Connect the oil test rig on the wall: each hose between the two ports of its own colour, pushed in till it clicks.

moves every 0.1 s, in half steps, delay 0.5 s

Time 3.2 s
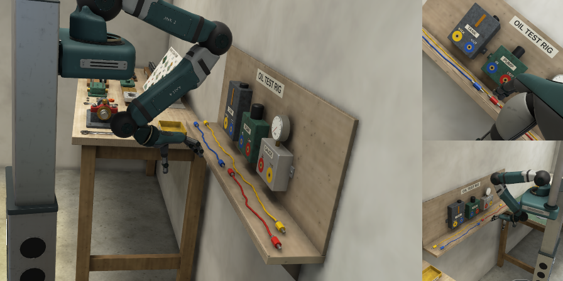C519 R491637590542588522581453534096t515488623i521606624m504606625e503541591

hold
Rm500498500
Ri498500500m500481499
Ri496500500m500456485
Ri495500500m501445462
Rm502460457
Ri498500500m502483469
Rm501496487
Rm500499493
Rt500501500i500499500
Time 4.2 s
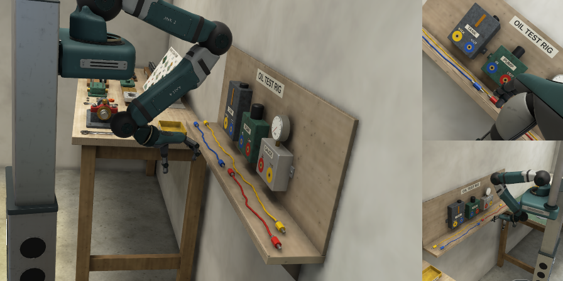C519 R491637590542588522581453534085t515488623i518605624m504572617e503541591

R496500507498496503500t500512501i500489501m500500497
R489498522498490508500t500514501i500488501
R481494540495484516500t500514501i500485501
R472492555491476523500t500513500i500486500
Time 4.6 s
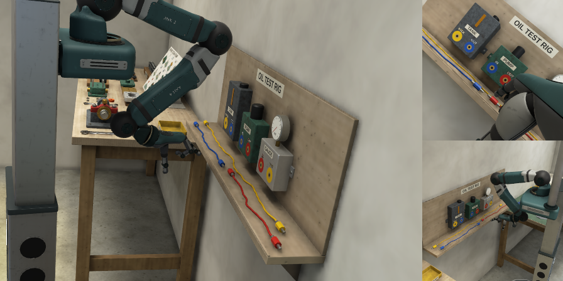C519 R491637590542588522581453534072t515488623i516605624m506544578e503541591

R460490574486468527500t500513500i500487500
R446486591483462532500t500513500i500488500
R433480597478460533500t500511500i500488500
R427476596477460531500t500509500i500488500
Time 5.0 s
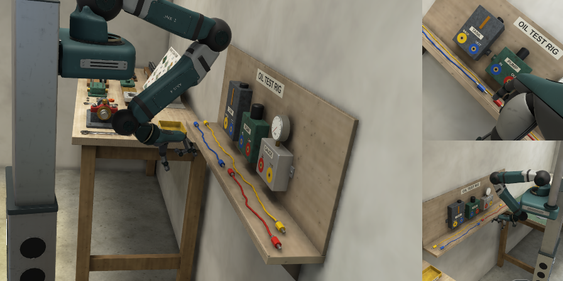C519 R489637593537590523582457538054t515500624i516594625m506544574e503539594

R420474592477462526500t500509500i500488500
R415470589477462523500t500509500i499495500
R410466581477464519500t500509500i500495500
R404462575479464516500t500505498i500493498m500500499
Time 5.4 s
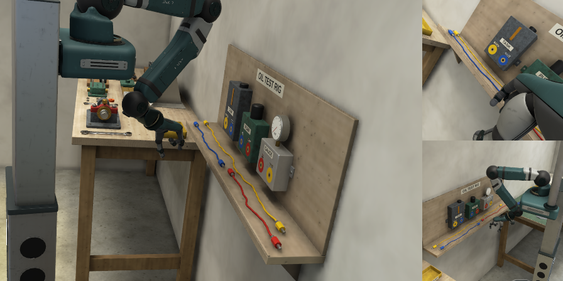C519 R479635610513597518576479561030t515515625i516577625m506544574e493522612

R399460568483466513500t501518494i503478493m500500497
R394456560485468510500t500505499i500494499m500500499
R397456553488472509500t501514496i502490496m500500498
R402458544490474506500t500496502i499506502m500500502
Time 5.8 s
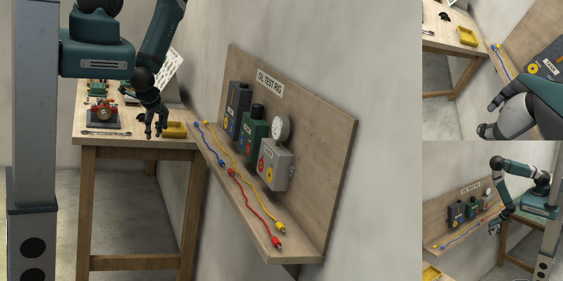C519 R462630628492600502558503582013t515526625i515565626m506544574e470496626

R413462532492478505500t499493503i498510503
R428468523496482502500i498510503
R447476515499488502500
R463484508499492502500t500498500
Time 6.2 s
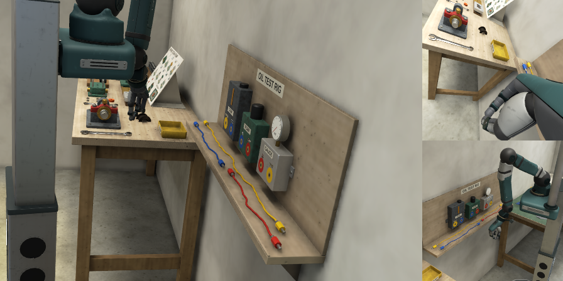C519 R441621640485598486536518592000t516537622i517552623m506544572e446478628

R478492506
R489496503
hold
R498500499500500500500
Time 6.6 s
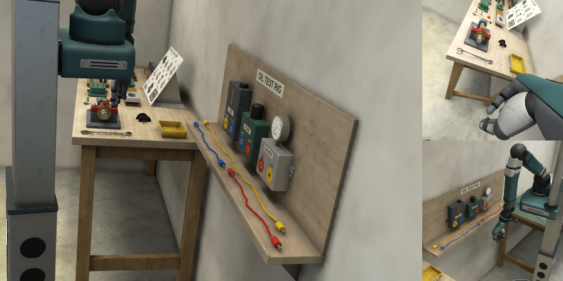C519 R425613646486597479521524595005t515532624i516561625m506544574e431469624

hold
B500500496
B500500486
B500500472
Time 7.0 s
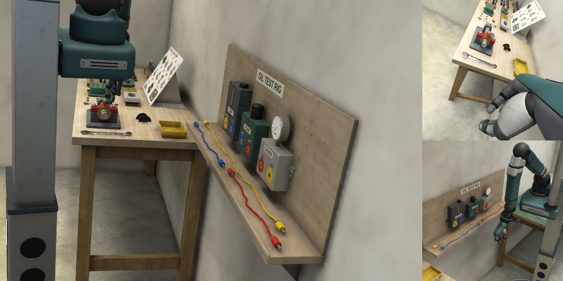C519 R421612648486597478518524595006t515531624i515562625m506544574e427467622

R503500499 B500500459
B500500447
R503500499 B500500437
B500500430
B500500426
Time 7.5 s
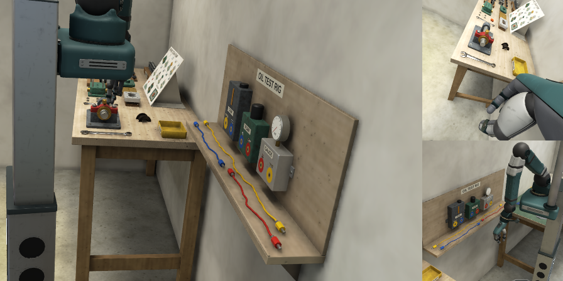C519 R423612647485597479521524595007t515531624i515562625m506544574e428467622

B500500424
B500500424
B500500427
B500500433
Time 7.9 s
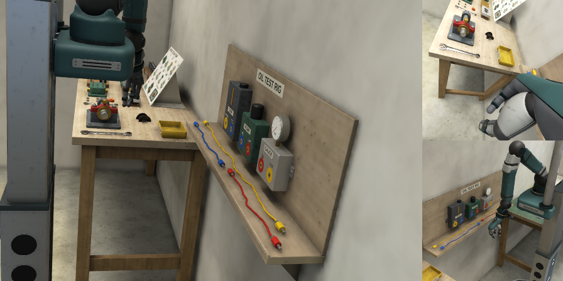C519 R439612644482597481536524590007t515531624i515562625m506544574e439467619

B500500442
B500500452
B500500465
B500500478
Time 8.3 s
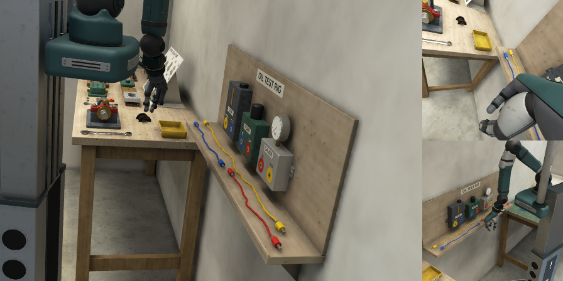C519 R460612636478597486555524580007t515531624i515562625m506544574e453467612

B500500491
R497500501 B501500493
B502500486
B503500474
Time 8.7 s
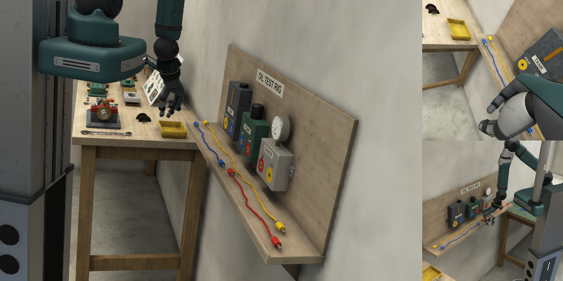C519 R473612628476597490568524570007t515531624i515562625m506544574e463467604

R504500498 B504500463
B505500454
B506500445
B507500438
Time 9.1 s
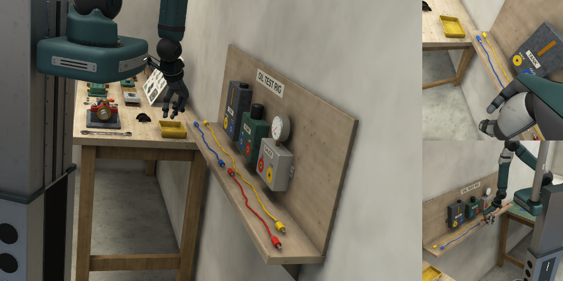C519 R475612626476597491570524567007t515531624i515562625m506544574e466467602

B508499431
B509499425
B509499423
R499498497 B509499420
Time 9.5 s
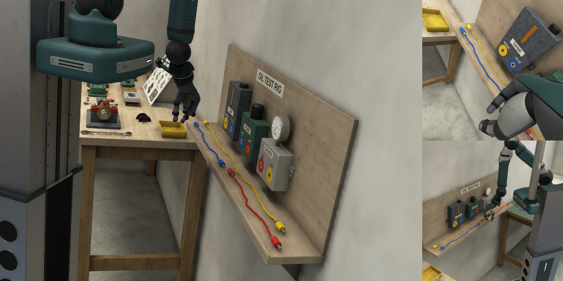C519 R486612617475597494577524559007t515531624i515562625m506544574e472467596

B509499419
B510499419
R501500498 B510499422
B509499424
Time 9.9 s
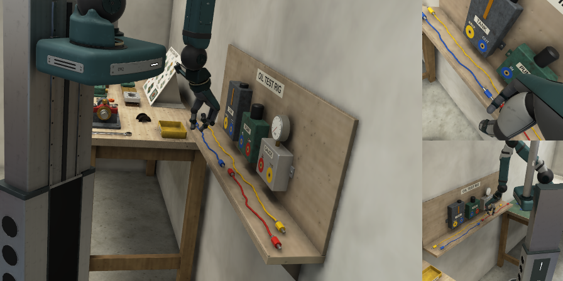C519 R502612600474597499588524541007t515531624i515562625m506544574e483467582

B508499429
B507499435
B506500442
R500500500 B506500450
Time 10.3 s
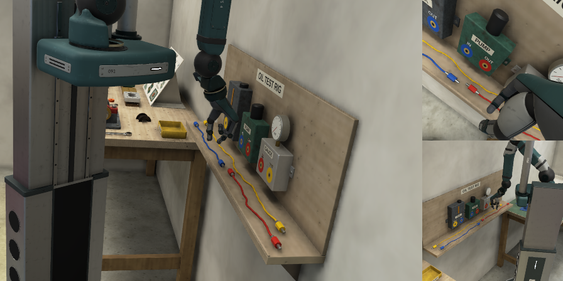C519 R514612576475597505595524519007t515531624i515562625m506544574e492467564

R499500502 B505500459
B504500469
B502500479
R499500502 B501500490
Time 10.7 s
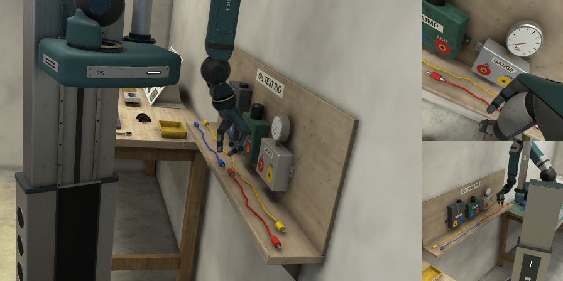C519 R521612554476597510597524499007t515531624i515562625m506544574e497467545

hold
hold
hold
hold
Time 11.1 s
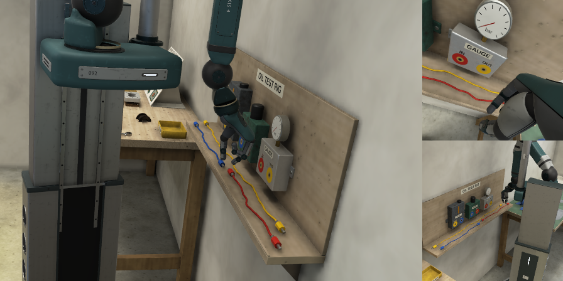C519 R522612541477597513596524488007t515531624i515562625m506544574e497467535

R503504511504502498500
R505510526506504494500
R509520543510506492500
R513528557512506491500
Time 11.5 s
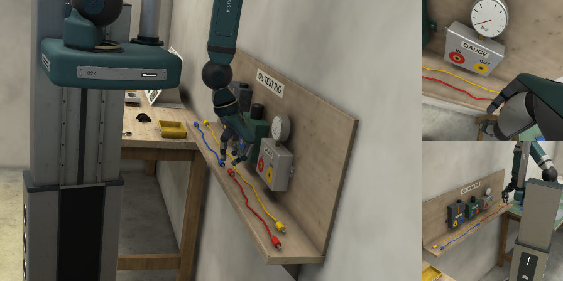C519 R522612541478597513596524487007t515531624i515562625m506544574e497467533

R520536572514504488500
R522542585516502484500
R523540595517498482500
R521536598517494482500
R520538584515494486500
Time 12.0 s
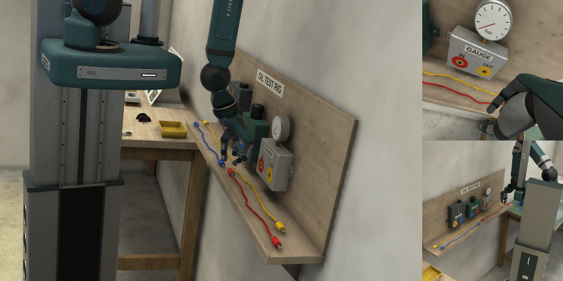C519 R524614546481597517597521485007t515531624i515562625m506544574e499470536

R519546565514498488500
R517546542511500490500
R512540523508500495500
R507528511504502498500
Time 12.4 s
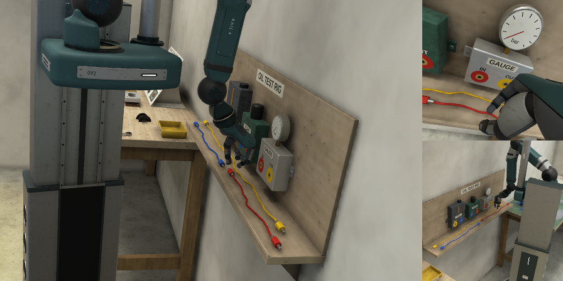C519 R529622563491595528598513486007t515531624i515562625m506544574e505481549

R504518505
R502508501501500498500
hold
R500500500
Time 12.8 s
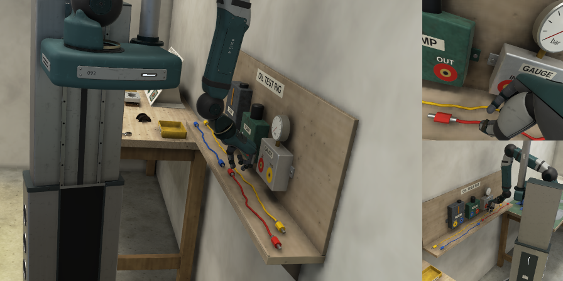C519 R533631577499593537599505490007t515531624i515562625m506544574e507494558

hold
hold
R499498506
R495498516500496500500
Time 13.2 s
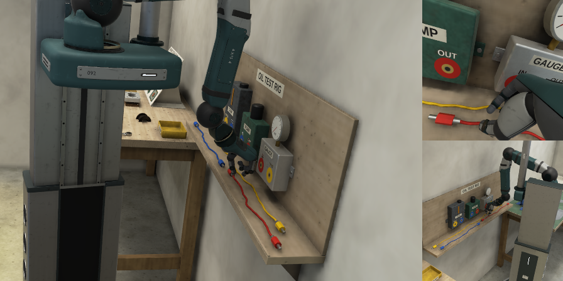C519 R535636579500592539599504489007t515531624i515562625m506544574e509499560

R494498526500494500500
R491498532500494500500
R491498534503492499500
R490502536503492499500
R491510532502494501500
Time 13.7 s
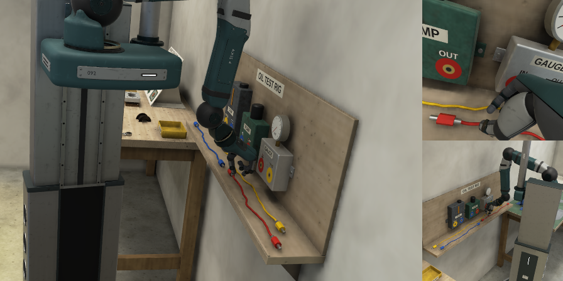C519 R535636580500592539599504490007t515531624i515562625m506544574e509499560

R492516525500494500500
R495524516
R497530505
R499526502
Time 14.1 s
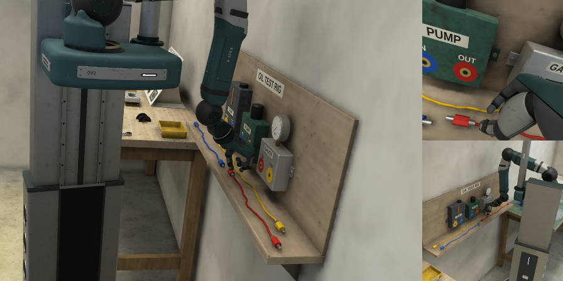C519 R533635587498592540600504495007t515531624i515562625m506544574e507499564

R500520500
R500514500
R498510499
hold
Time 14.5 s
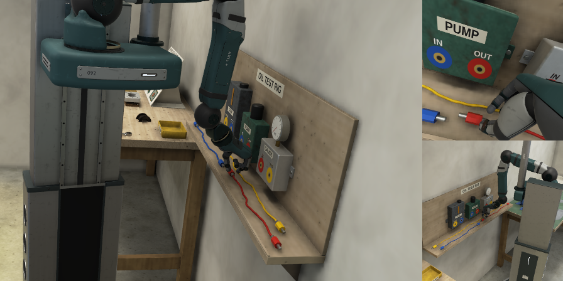C519 R532640591497592540600504498007t515531624i515562625m506544574e506503568

R498506499
Ri499502501
hold
Rt500505500i500498501
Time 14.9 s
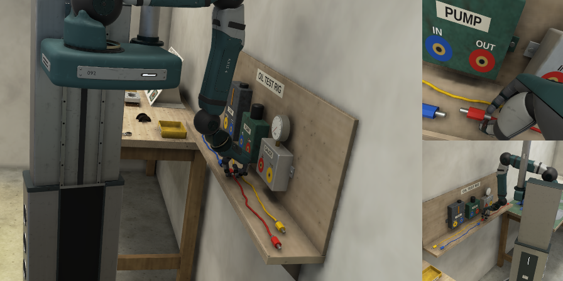C519 R532643591497592540600504498006t515531624i516561625m506544574e506507568

Ri500497500
R497506501t500505500i500496500
Rt500505500i500495500
R495508501t500505500i500499500
R495508501t501503499i501496499
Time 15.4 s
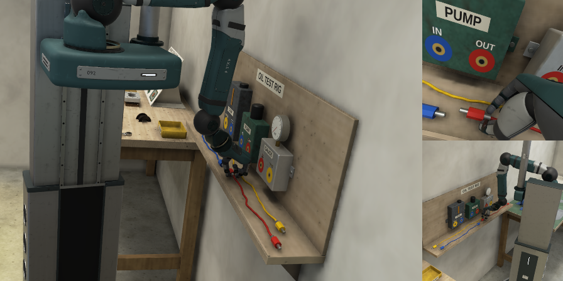C519 R532643591497592540600503498006t515531624i516560625m506544574e507507568

Rt501510496i502489495m500500497
Rt502516493i503481492
Rt502518493i503480492m500500497
Rt502519493m500500497
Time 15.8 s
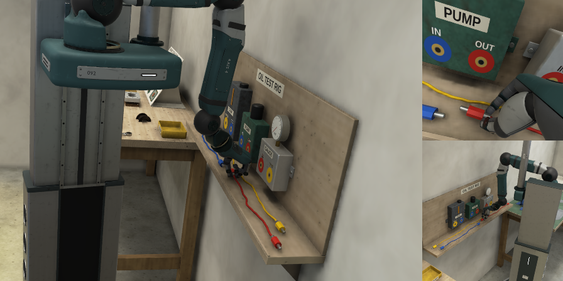C519 R532643591498591540600503498000t515535625i516558626m506544574e507507568

R496504500m500500497
R493500500501502503500m500500497
R491492499502504504500
R489482498505510508500m500500497
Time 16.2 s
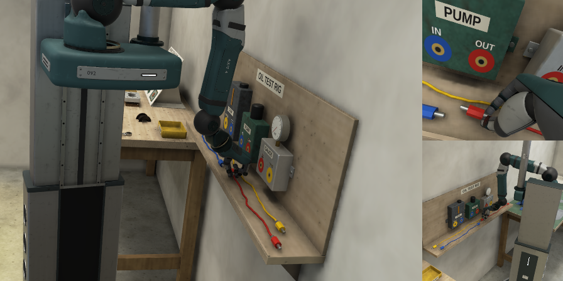C519 R532643591498591540600503498000t515537624i516556625m506544572e507507568

R488476497510514511500t501513495i502487495m500500497
R485478498512520514500t501508497i502492497m500500497
R486482501513524517500m500500497
R486486501514526520500
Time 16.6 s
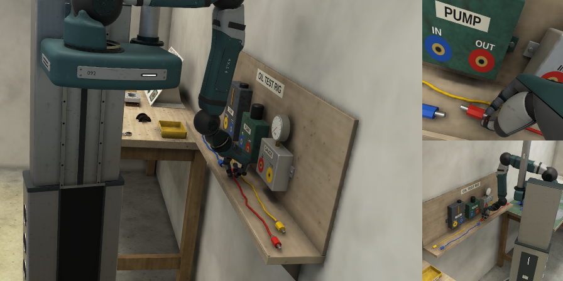C519 R532643591497591541600504498000t515537624i516556625m506544569e506507568

R487490502514528520500m500501498
R488492500516530521500
R488494500514530520500
R487496502514530520500
